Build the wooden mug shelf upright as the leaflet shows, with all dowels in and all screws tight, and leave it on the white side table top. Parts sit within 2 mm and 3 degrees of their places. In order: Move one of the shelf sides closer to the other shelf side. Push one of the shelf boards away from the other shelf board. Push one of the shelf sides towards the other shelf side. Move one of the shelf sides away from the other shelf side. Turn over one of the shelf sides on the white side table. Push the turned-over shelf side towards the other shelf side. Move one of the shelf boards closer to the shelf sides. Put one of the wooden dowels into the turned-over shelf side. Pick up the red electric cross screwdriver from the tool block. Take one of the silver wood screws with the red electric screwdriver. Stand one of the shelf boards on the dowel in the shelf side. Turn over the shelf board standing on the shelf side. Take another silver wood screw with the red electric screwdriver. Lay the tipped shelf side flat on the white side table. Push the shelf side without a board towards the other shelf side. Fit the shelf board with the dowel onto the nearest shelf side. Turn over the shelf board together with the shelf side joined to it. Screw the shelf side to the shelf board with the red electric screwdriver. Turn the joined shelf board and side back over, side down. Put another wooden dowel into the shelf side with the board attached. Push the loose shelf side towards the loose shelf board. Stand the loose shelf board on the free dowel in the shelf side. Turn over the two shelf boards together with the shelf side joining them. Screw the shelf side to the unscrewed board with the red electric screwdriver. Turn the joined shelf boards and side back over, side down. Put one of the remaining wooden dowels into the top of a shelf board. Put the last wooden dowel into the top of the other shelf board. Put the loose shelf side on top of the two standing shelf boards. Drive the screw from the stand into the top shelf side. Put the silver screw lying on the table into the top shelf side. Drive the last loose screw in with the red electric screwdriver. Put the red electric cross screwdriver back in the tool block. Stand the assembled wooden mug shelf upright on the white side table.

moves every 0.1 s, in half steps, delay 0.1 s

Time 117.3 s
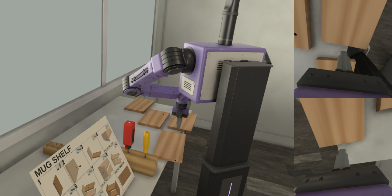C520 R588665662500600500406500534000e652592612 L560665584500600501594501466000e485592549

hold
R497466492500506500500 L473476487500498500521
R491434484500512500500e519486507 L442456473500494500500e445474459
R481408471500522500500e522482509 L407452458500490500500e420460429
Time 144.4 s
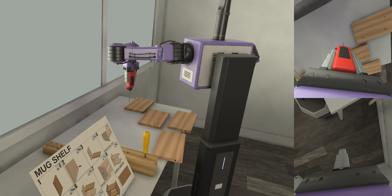C520 R613642713500600500417500556000e680583663 L478612631500600500580500560046e466552550

L433496373
L433496373e553456385
L435494374
L435494374
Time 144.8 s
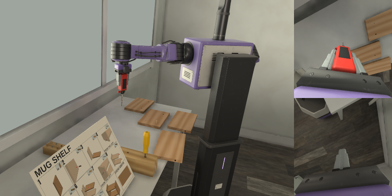C520 R612641713500600500417500556000e680583663 L467612611500600500580500560046e472546530

L435494374
L435496374
L433496373
L435496374e565470442
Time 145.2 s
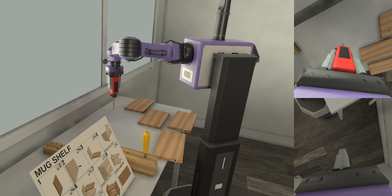C520 R613641713500600500417500556000e680583663 L457612591500600500580500560046e483540515

L435496374
L435496374
L433494373
L433496373500502500500
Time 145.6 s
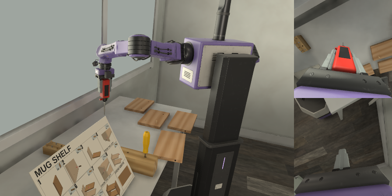C520 R613641713500600500417500556000e680583663 L446611571500600500580500560046e493536506

L433496373
L435496374
L434494376e519490490
L434494376e508492497
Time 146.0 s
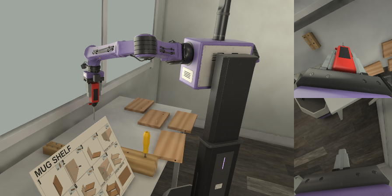C520 R612641713500600500417500556000e680583663 L435611550500600501581499559046e499535501

L434494376e502492501
L435496374
L435498374
L434502376
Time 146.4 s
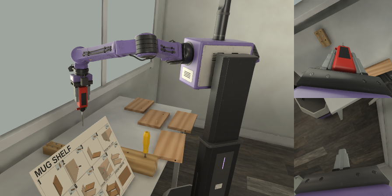C520 R612642713500600500417500556000e680583663 L424611531501600501581499559046e500534501

L438510382
L448526401
L459544422
L475556454
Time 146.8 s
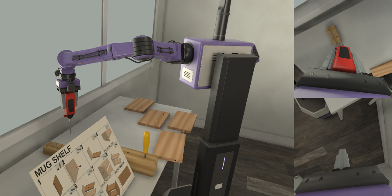C520 R612641713500600500417500556000e680583663 L414614512501600501581499559046e496537503

L487558478
L496542494
hold
hold
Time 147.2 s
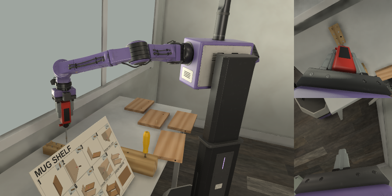C520 R612641713500600500417500556000e680583663 L412622508500600500581500559046e492542505

hold
hold
hold
L500504504
L502510507
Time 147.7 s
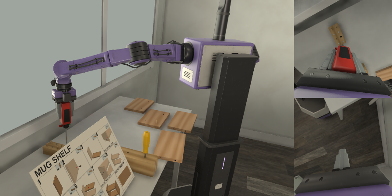C520 R612641713500600500417500556000e680583663 L412623508500600500581500559046e492543505

L502514505499500502500
L501510503
L500506500
L500502500
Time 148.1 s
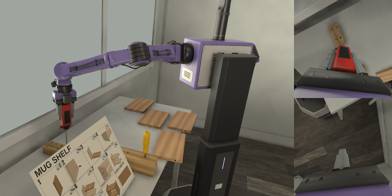C520 R612641713500600500417500556000e680583663 L412625509499600500581500559046e492544505

hold
L502498501
hold
hold
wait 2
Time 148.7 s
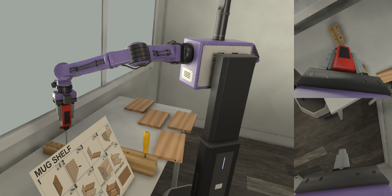C520 R612641713500600500417500556000e680583663 L412626509499600500581501559046e492544505

hold
L500500500
hold
L502502501
hold
L502500501
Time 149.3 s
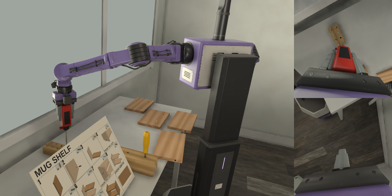C520 R612641713500600500417500556000e680583663 L412626509499600500581501559046e492544505

hold
L500500500
hold
hold
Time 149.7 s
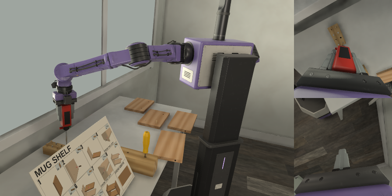C520 R613641713500600500417500556000e680583663 L412626509499600500581501559046e492544505

L502502501
hold
hold
L500504500
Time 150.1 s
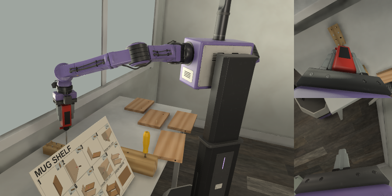C520 R613642713500600500417500556000e680583663 L412626509499600500581501559046e492544505

hold
hold
hold
hold
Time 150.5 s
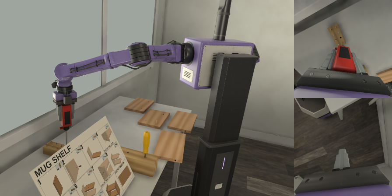C520 R613642713500600500417500556000e680583663 L412626509499600500581501559046e492544505

hold
hold
hold
hold
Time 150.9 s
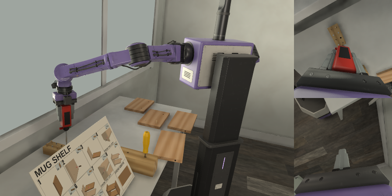C520 R613641713500600500417500556000e680583663 L412627509499600500581501559046e492544505

hold
hold
hold
R522498481510502512540 L500456500
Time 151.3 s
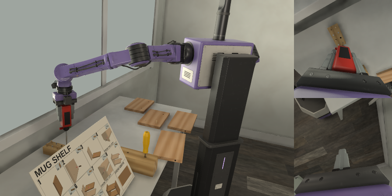C520 R613641713500600500417500556000e680583663 L412627509499600500581501559046e492544505

R544496459519504522540e603486445 L501414503
R564494441528504532540e642462422 L512386520
R573492434531504536516e650430412 L530386544
R572492431531504537500e640400410 L547406572
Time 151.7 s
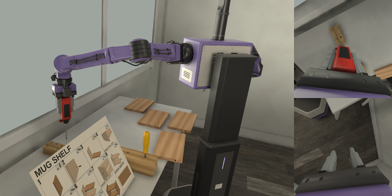C520 R619641707489599511419484557050e692582657 L412615510499600500581501559046e494540504

R567490432531504537500e621372414 L554424594
R563490430531504537500 L558438606
R561490429530504539500 L560442611
R557494425528504539500 L563444608
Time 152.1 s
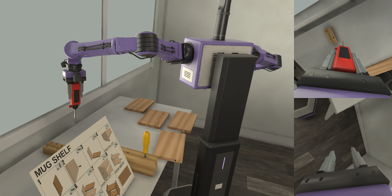C520 R630640697470591529426459553050e713564643 L421603524499600500581501559046e500532501

R550496425528502539500 L562444605
R537502426523498535500 L558450595501500498500
R523506430518496531500 L549458583
R514508435515496527500 L542464574
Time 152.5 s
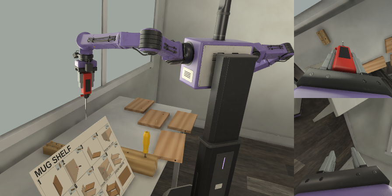C520 R638639686454578543437437546050e720544632 L430594540499600500581501559046e503529500

R509510437513496527500 L538466568e500486504
R504514435513496527500 L539466566e498486506
R500518434514494525500 L539464566e495488507
R494522431514494525500 L541464567e493492508
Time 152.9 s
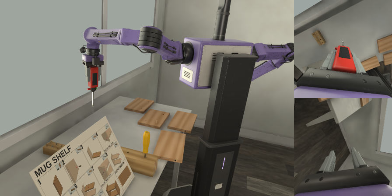C520 R639641676443566548446425539050e723544623 L436589551499600500581501559046e504527501

R485528423515492527500e507542466 L543462572e490492509
R474532413516490530500e498542506 L546458580e484492513
R462538399517486534500 L552454588e476494517
R451542389517484534500 L556448599e470492523
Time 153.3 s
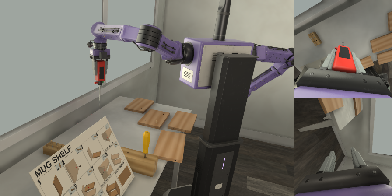C520 R637645664433553552456415530050e724550617 L443583563499600500581501559046e502525502

R445550387517482534500 L550456588
R443554388516482532500e387614677 L533470560
R437558392514482529500e378638629
R429556389512482530500e389648566
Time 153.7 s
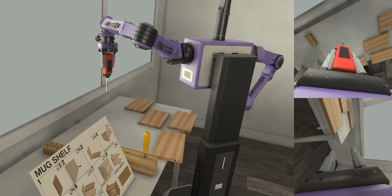C520 R629653647420534548470406517050e714562643 L450576576499600500581501559046e498524506

R424556387512484530500
R425556388512484530500
R426556392513484528500
R423556395513484528500
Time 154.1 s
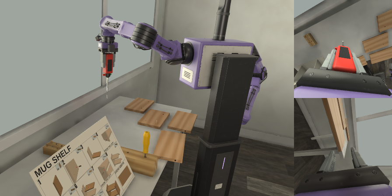C520 R617663629411517542485401508050e696586651 L450576576500600500581500559046e497524506

R413550413510484523500 L502498501
R398540441508488518500e414580461
R406526470506492511500e432550476
R436514488e458526488
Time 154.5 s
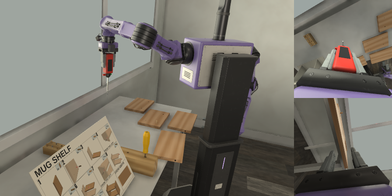C520 R602670616406502535499400501050e681604644 L451576576500600500581500559046e497524506

Re482510497
R492502499500498500500
hold
hold
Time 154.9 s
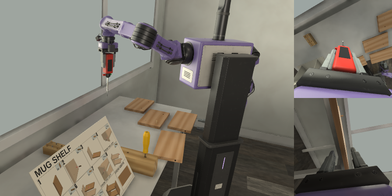C520 R597672615406500534500400500050e676607642 L451576576500600500581500559046e497524506

R480500507
R458500514498498499500
R440500522
R435500524
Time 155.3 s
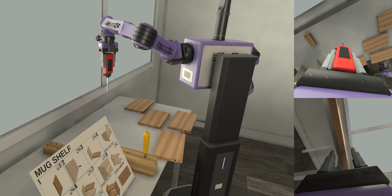C520 R593672616406500533500400500050e675607643 L451576576500600500581500559046e497524506

R439500524
R443500519
R453500516
R463500513
